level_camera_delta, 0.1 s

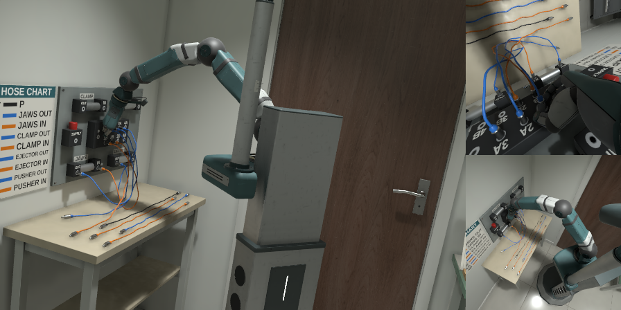R -453 307 1853, -30 61 73, -24 69 -68, 0, tips 19 34 107, 18 58 108, 7 41 67. Base. Camera 602, 3 18 98, 99 -15 0

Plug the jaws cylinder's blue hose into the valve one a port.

R499499502500500500499t502522487i505480486m500500498 B500500500
